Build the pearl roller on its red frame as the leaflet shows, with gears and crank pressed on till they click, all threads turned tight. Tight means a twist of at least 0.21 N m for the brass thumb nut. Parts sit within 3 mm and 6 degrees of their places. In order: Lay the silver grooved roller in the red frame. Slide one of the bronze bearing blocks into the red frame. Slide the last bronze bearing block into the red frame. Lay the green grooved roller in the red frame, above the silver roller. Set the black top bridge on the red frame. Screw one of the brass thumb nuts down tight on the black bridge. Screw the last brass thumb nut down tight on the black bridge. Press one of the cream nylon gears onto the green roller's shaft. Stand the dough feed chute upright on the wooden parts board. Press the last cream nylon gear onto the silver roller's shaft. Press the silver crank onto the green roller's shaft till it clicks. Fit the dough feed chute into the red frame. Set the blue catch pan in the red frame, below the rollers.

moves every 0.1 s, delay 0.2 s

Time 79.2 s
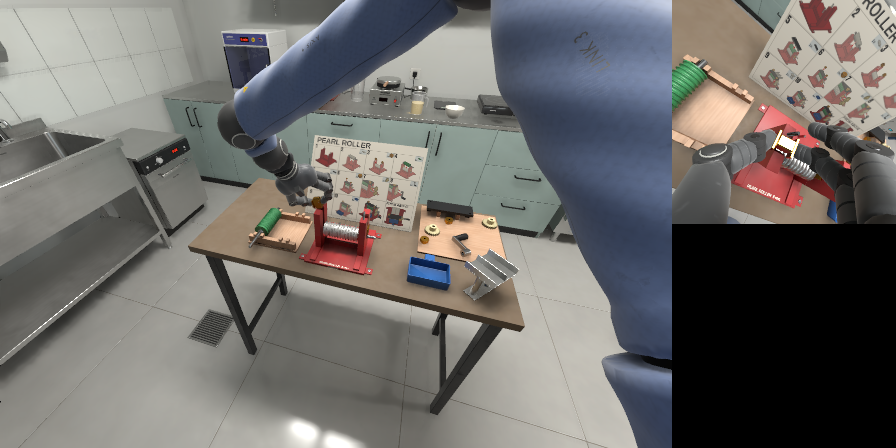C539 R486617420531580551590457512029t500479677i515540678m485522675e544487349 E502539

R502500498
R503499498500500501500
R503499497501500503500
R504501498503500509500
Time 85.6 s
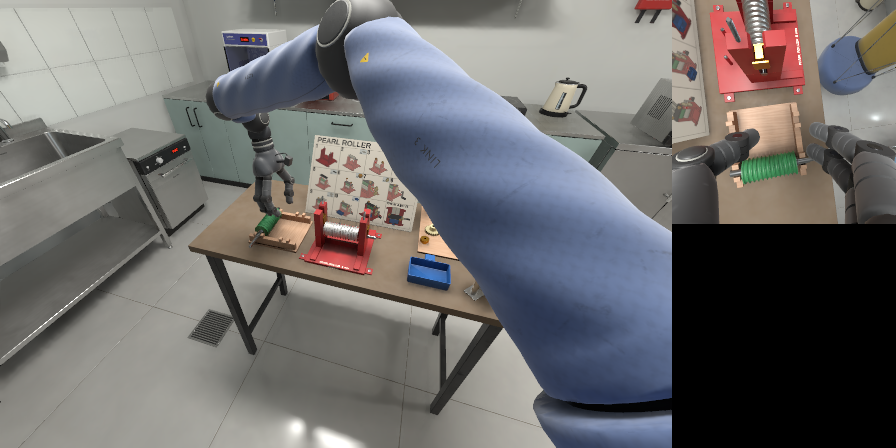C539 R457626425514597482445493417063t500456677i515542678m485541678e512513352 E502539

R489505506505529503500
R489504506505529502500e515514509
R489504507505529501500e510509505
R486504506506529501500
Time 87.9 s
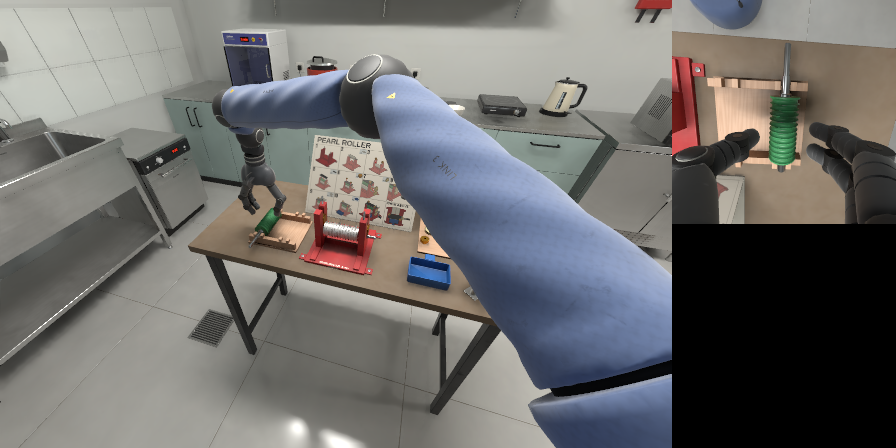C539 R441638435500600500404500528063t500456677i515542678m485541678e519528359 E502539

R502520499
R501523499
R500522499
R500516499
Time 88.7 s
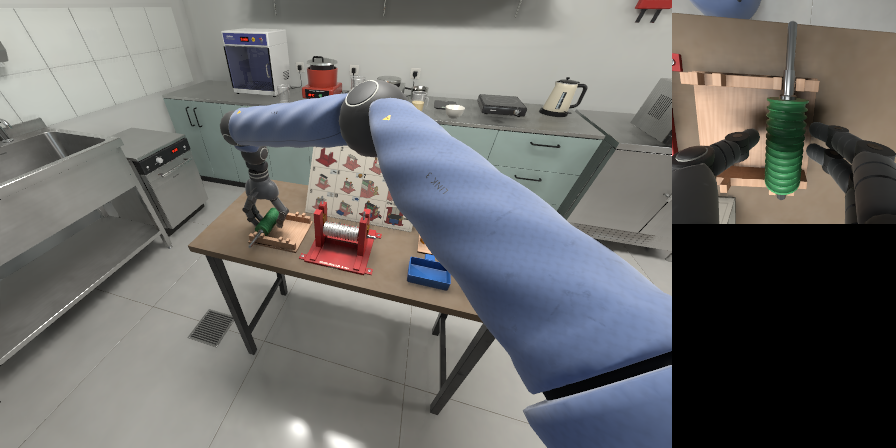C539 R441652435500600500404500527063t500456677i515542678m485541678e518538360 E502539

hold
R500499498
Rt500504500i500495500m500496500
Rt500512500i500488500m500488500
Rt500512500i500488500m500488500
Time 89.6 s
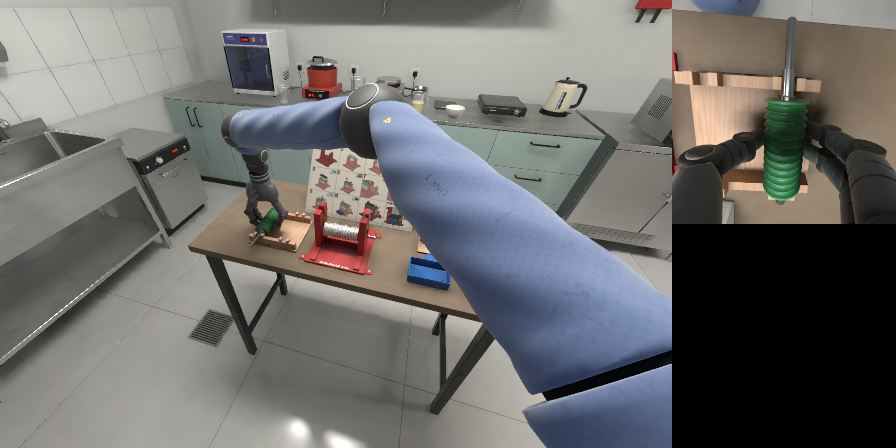C539 R441653435500600500404500527045t500466676i515533678m485533678e519538361 E502539

R500492499t500525491i500480494
R500484498t500528490i500477493m500478493e494491497
R501471498500499500500t500527490
R503458497500498499500
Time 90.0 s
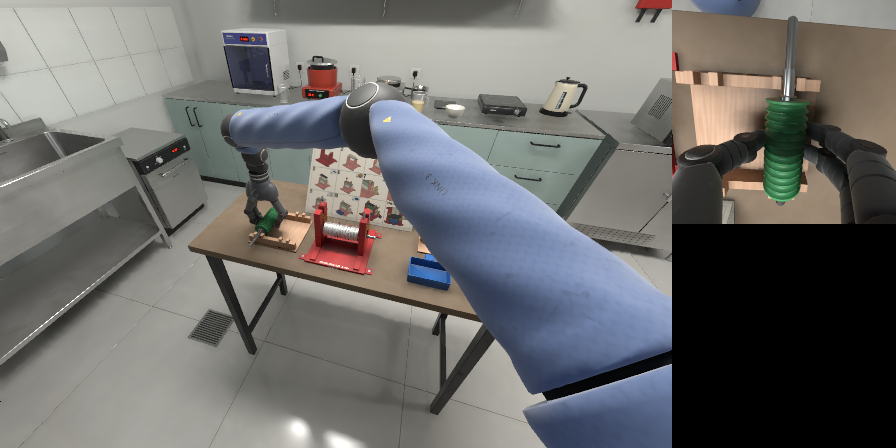C539 R441651435500600500404500527041t500468676i515532678m485532677e519536360 E502539

R512450494500492498500
R523447491499485496500
R534448489499478494500
R540453485500473492500
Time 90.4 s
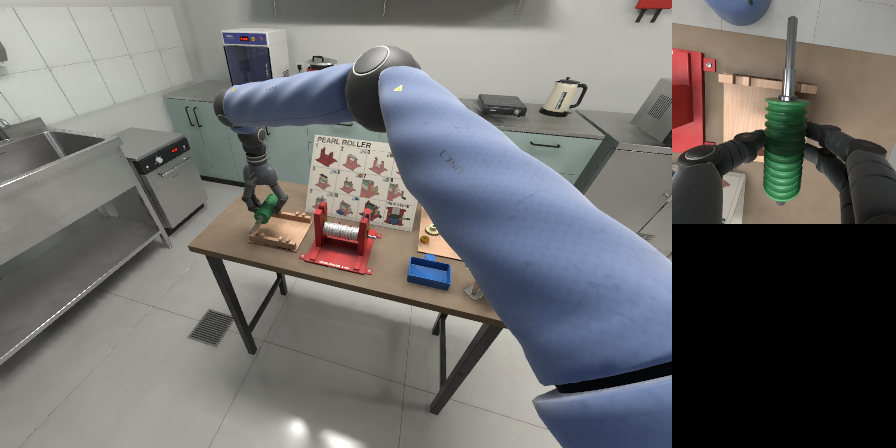C539 R447632433503600500401503515041t500468676i515532678m485532677e523521358 E502539

R544463484500472491500e519455489
R544471483501471491500e520458489
R544476483502470491500e525460488
R544478483503471491500e529461486
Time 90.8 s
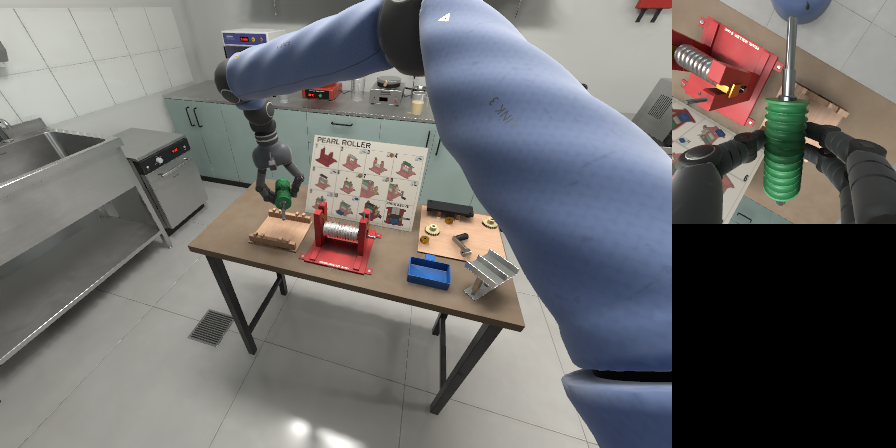C539 R465616427514599505405515473041t500468676i515532678m485532677e534500354 E502539

R543478483503471492500e532461484
R543477483504471493500e536462482
R544477483505471494500e542463480
R543480482506471494500e546467479
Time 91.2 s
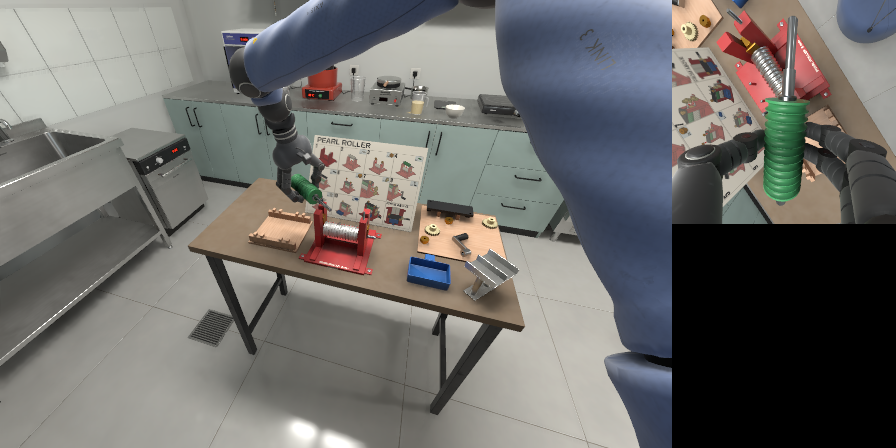C539 R484608421520596519429528436041t500468676i515532678m485532677e551481346 E502539

R542492483506472495500e547477483
R538505485506475496500e546488488
R528512489504481498500e536497494
R517513492503488499500
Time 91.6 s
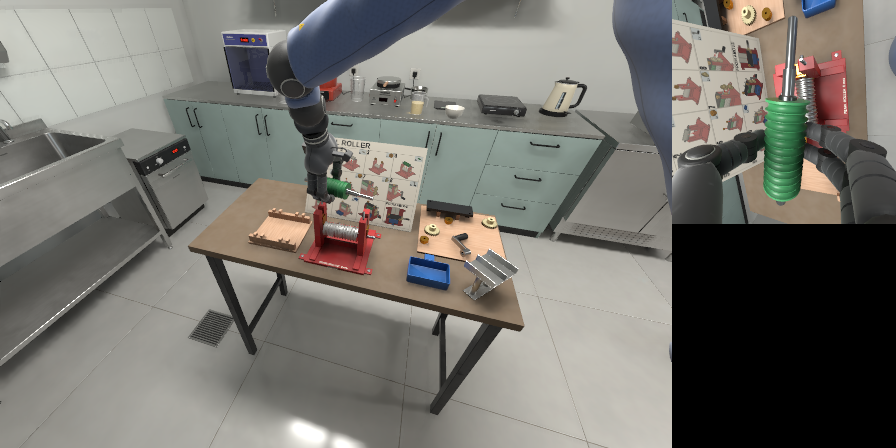C539 R503605415515592537464540416041t500468676i515532678m485532677e571469338 E502539

R506507495
R501500497500499499500
hold
R499496498500500500500
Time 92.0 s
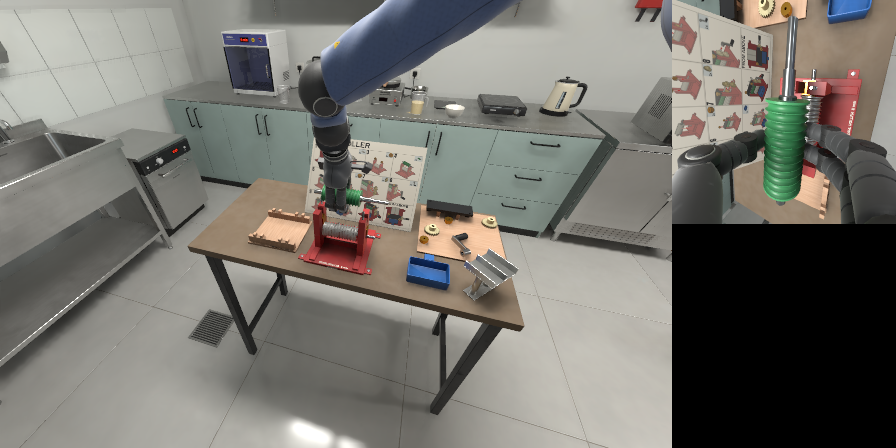C539 R507610413512591541474542413041t500468676i515532678m485532677e577469337 E502539

hold
R500497499
hold
hold
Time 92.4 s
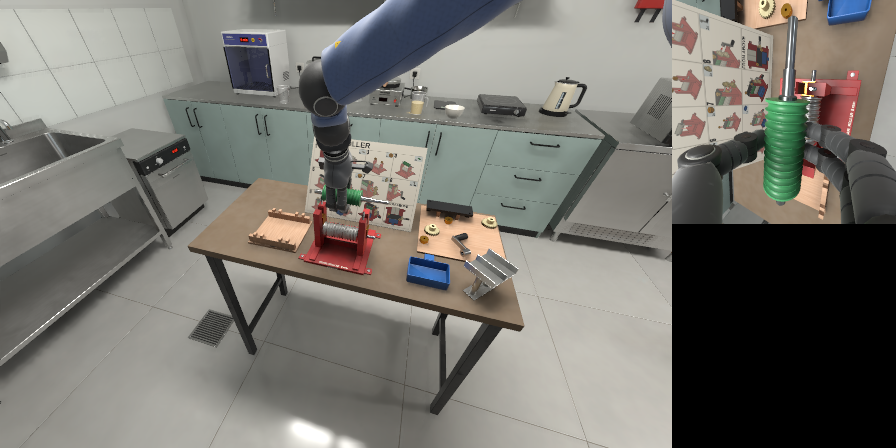C539 R508609413512591541474542413041t500468676i515532678m485532677e578469337 E502539

R497497498
R497497498
R497497499
hold
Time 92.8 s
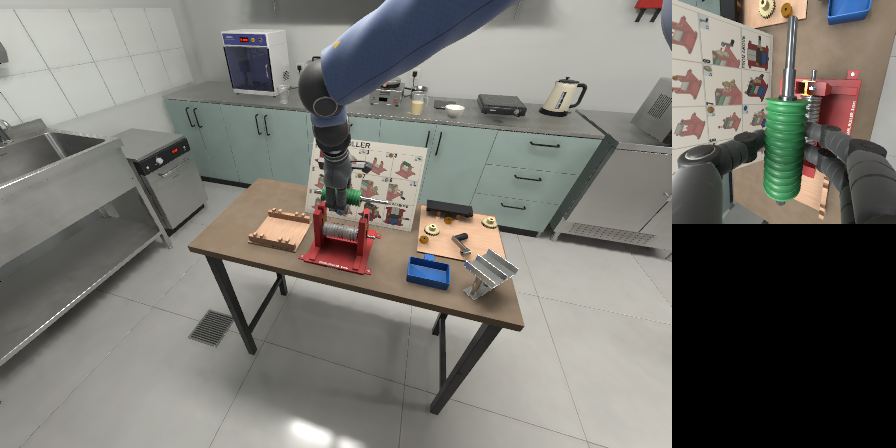C539 R507610413512591541474542413041t500468676i515532678m485532677e577469337 E502539

hold
hold
R499502499
R499508499500500501500
R499511500
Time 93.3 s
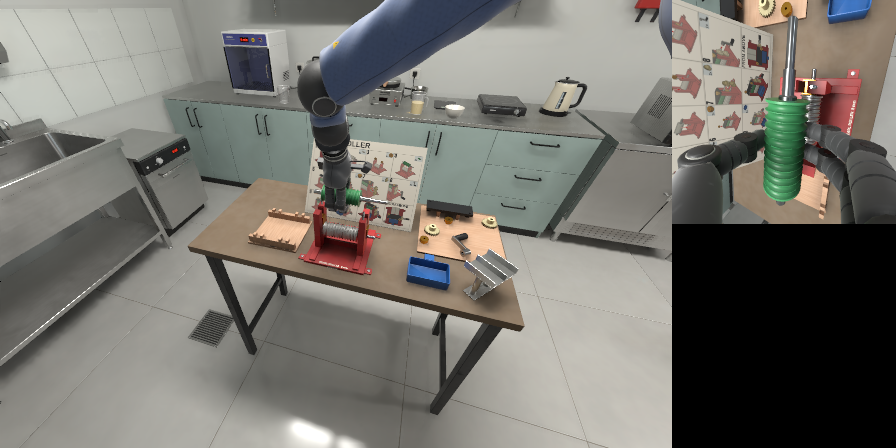C539 R507610413512591541474542413041t500468676i515532678m485532677e577470338 E502539

R500511500501499501500e509518512
R499513498e514528517
R499516498500500500500e514532519
R499516499e512532518
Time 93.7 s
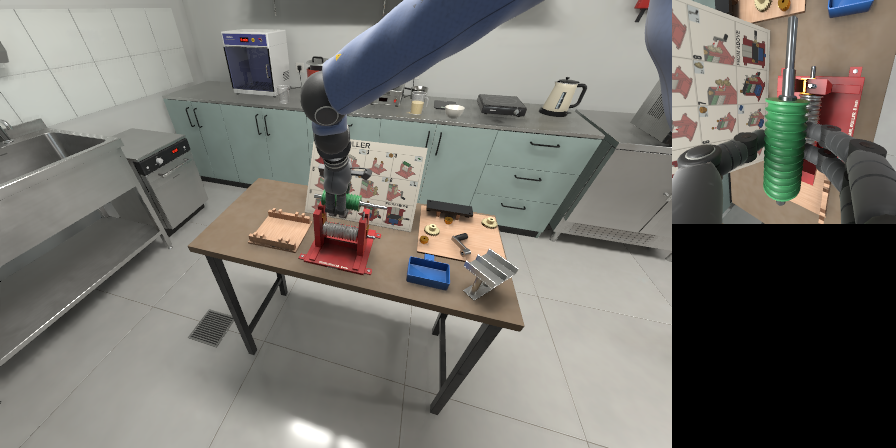C539 R508616414511590541474543413041t500468676i515532678m485532677e581478343 E502539

R498512499
R499509498
R498505497
R498501498
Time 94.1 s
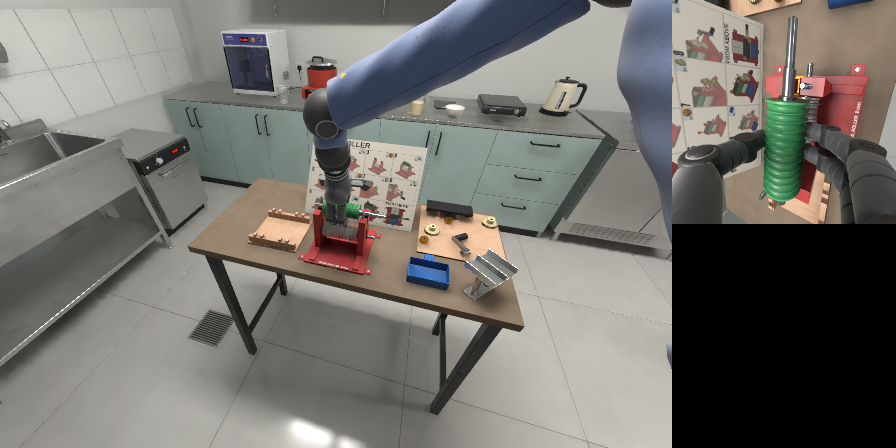C539 R507624414511591541474542413041t500468676i515532678m485532677e584486347 E502539

R499498499
hold
hold
R499505499
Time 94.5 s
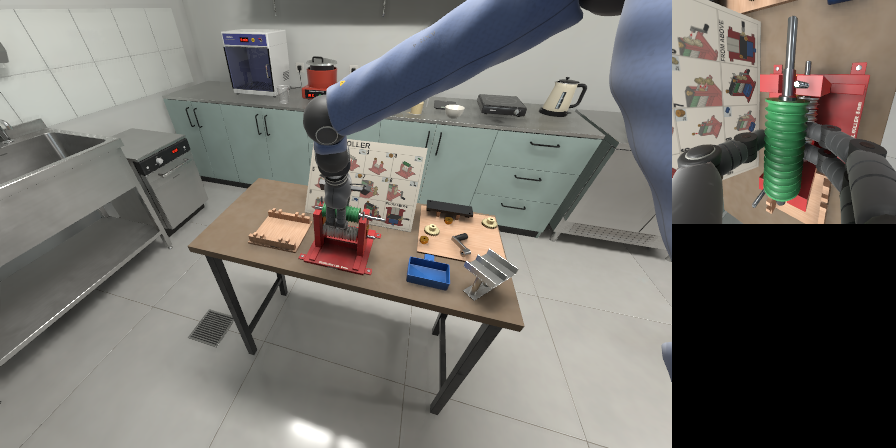C539 R507625413511591541474542413041t500468676i515532678m485532677e584487348 E502539

R499513499
R499512498
R499505498
R499501498
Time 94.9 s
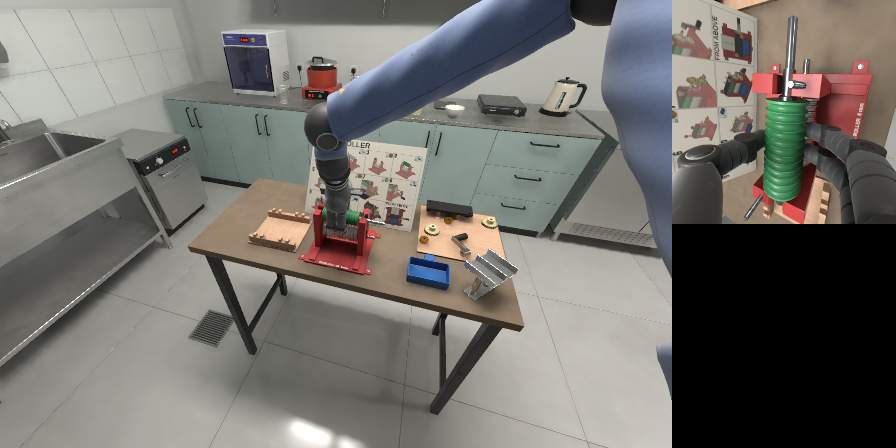C539 R507630414511591541474542413041t500468676i515532678m485532677e583490350 E502539

hold
hold
R498497499500499500500
R498496499501499502500
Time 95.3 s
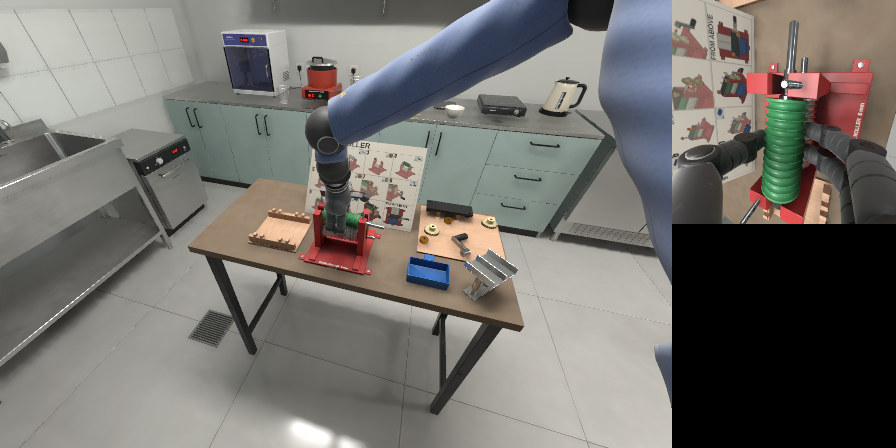C539 R507631414510591541473542413041t500468676i515532678m485531677e584491351 E502539

R497496499
R496496500
R495497500
hold
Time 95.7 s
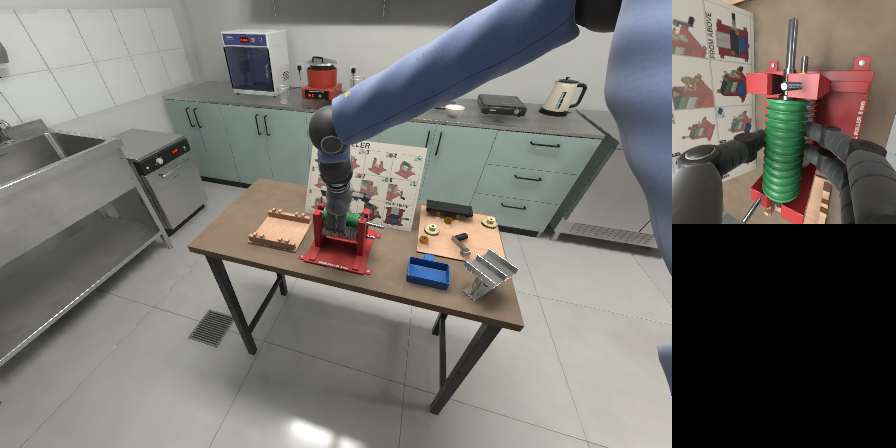C539 R507630414508591542473542414041t500468676i515532678m485532677e585491350 E502539

R497498499500500499500
R498499499499500498500
R499498499
R499497498500499499500
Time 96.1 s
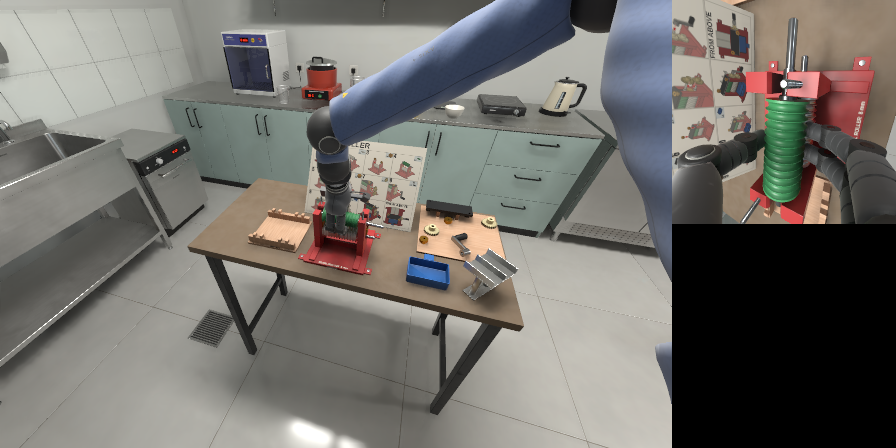C539 R507631414510591541473542413041t500468676i515532678m485532677e584492351 E502539

R499497498
R499497499500500499500
hold
hold
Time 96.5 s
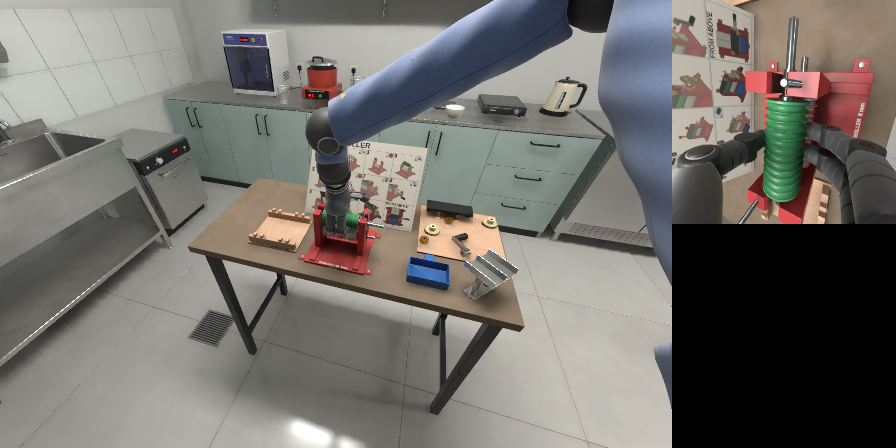C539 R507631414510591541474542413041t500468676i515532678m485532677e583492351 E502539

hold
hold
R500496498
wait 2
R499497499
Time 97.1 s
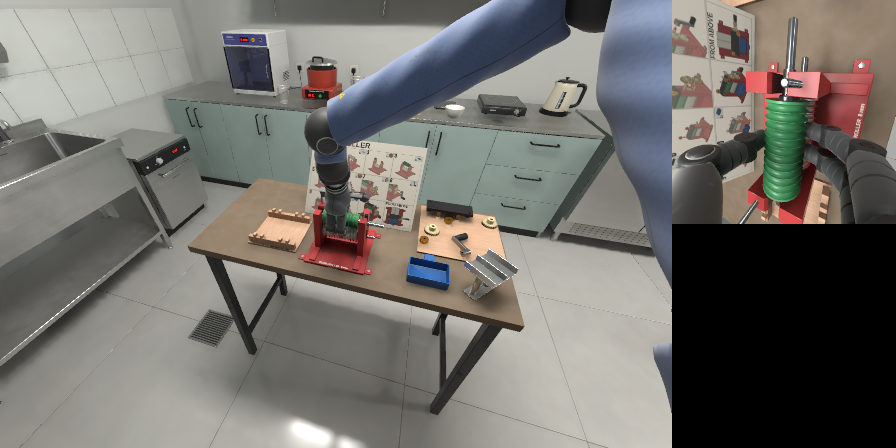C539 R508631413511591541474542413041t500468676i515532678m485532677e583491350 E502539

hold
R499499499t500520494i500482496m500483496
Rt500507498i500494499m500494499
R499499499t500499500i500501500m500501500
Rt500498500i500502500m500501500
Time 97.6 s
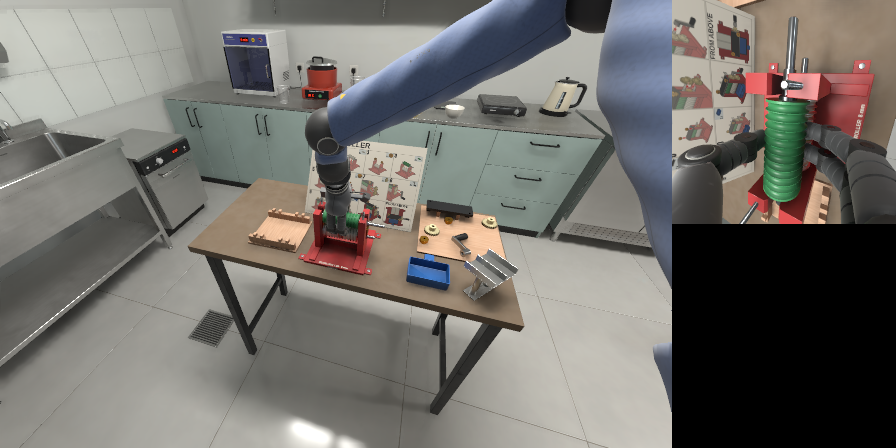C539 R508632414511591541474542413042t500468676i515533678m485533678e583492351 E502539

R499498498t500497500i500502499m500502499
R499499498t500496500i500503499m500503499
Rt500487501i500510500m500511500
R499497498m500510500
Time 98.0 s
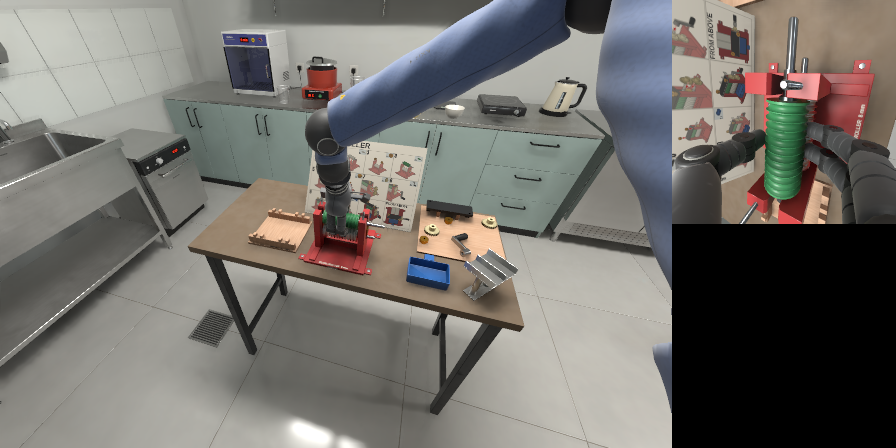C539 R508632414511591541474542413049t500465676i515536678m485536677e583492351 E502539

R498491495t500492500i500507500m500506500
R497482491m500502500e500488493
R496474488
R495469487
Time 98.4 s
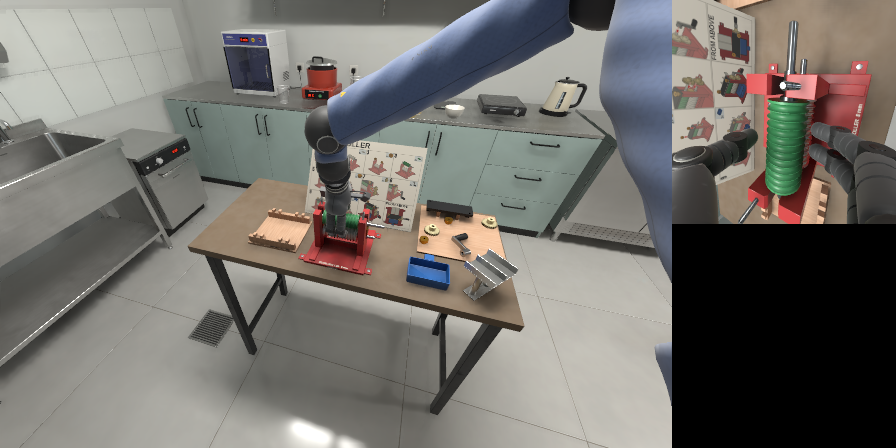C539 R507628412511591541474542413068t500454676i515545678m485545678e583489349 E502539

R496466488
R501465491499500500500e508481486
R507462494498500500500e514480484
R517464496497500500500e523484483
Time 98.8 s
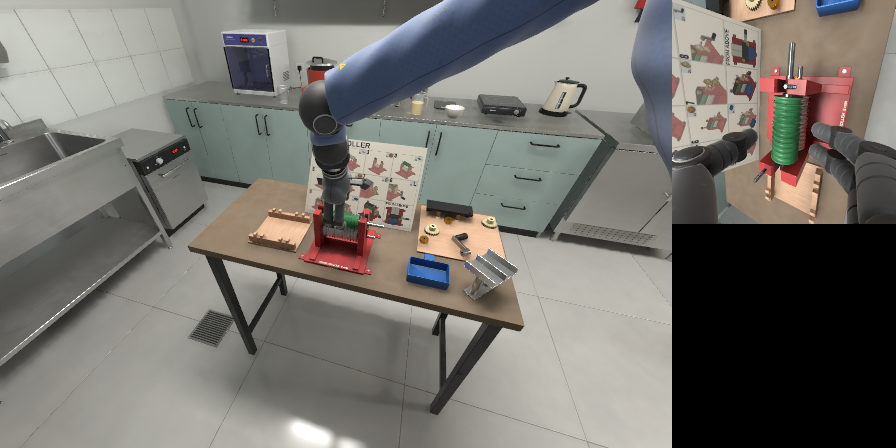C539 R507614407510591541474542413069t500454676i515545678m485545678e586479343 E502539

R525470497496500501500e530489484
R532481499495501501500e534497487
R535493501494501501500e533504491
R535506505494500501500e532511495
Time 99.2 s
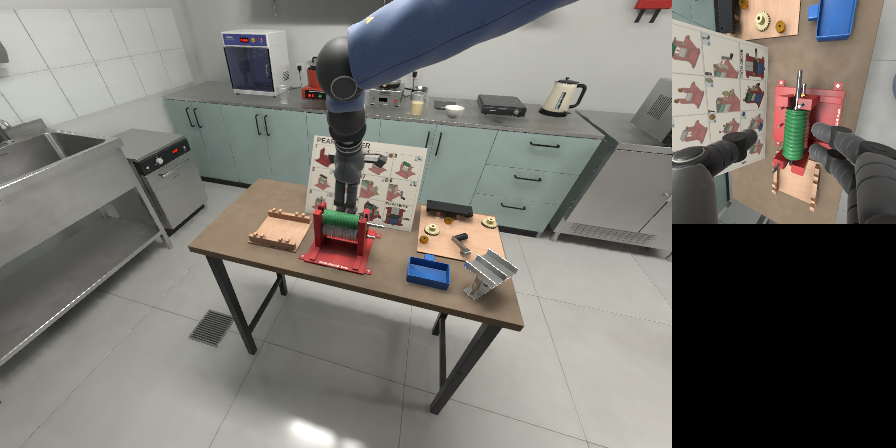C539 R517601407509593536474537411069t500454676i515545678m485545678e598474336 E502539

R536513508495500501500e531515498
R537516510495500501500e529518500
R538516512495501501500e528519500
R539517515495501501500e527523502
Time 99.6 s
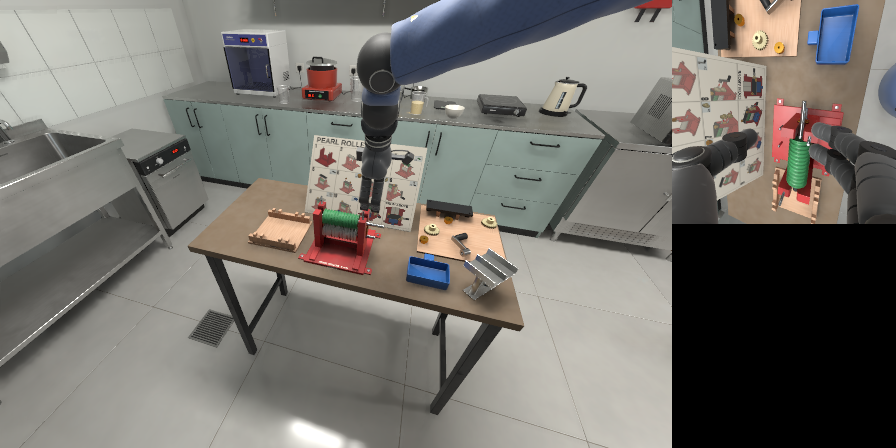C539 R534606410507596527473528408069t500454676i515545678m485545678e612479334 E502539

R541517518495500501500e532534505
R541517522495500501500e529534505
R542518525495501501500e526536506
R542516527495501501500e522537507
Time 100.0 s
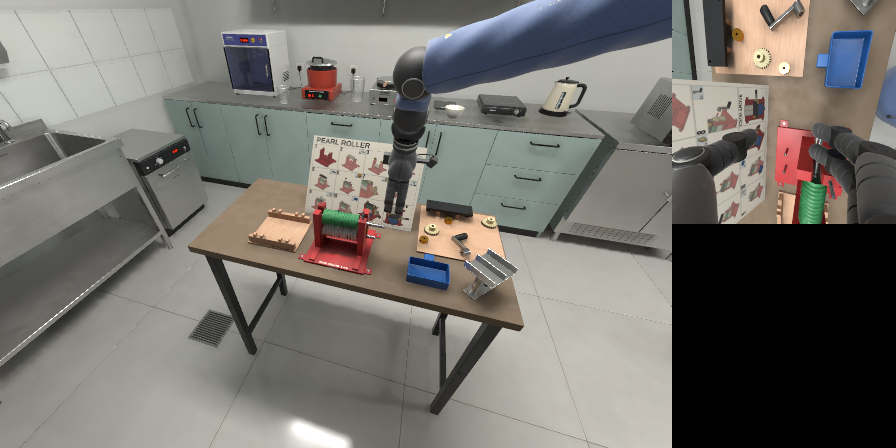C539 R552615418505598519472520406069t500454676i515545678m485545678e624491335 E502539

R543517529496500501500e514530507
R544517532496500501500e504522509
R545516536496500501500e497520512
R546516539496500501500
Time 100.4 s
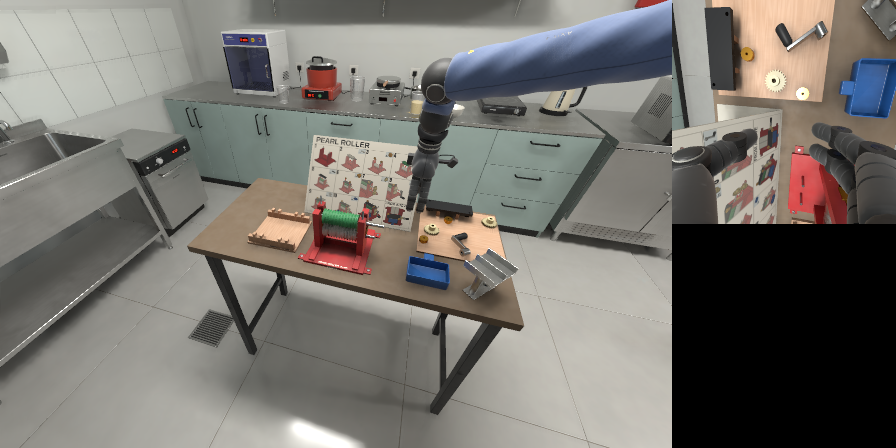C539 R571623431503599511471511405069t500454676i515545678m485545678e630503337 E502539

R547516541496500500500e489534521
R545515541496501500500e482536524
R541516538496501500500
R529518529498500500500
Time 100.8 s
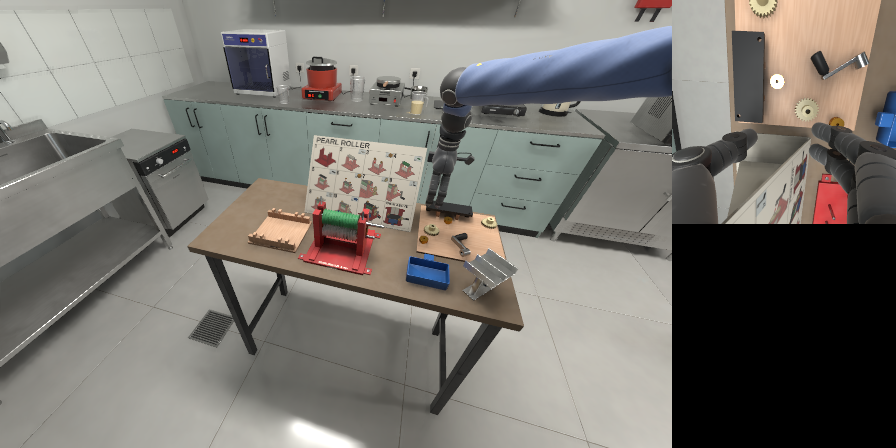C539 R592631449500600502470502404069t500454676i515545678m485545678e625515345 E502539

R515519517
R506512507501500499500
R502504501
hold
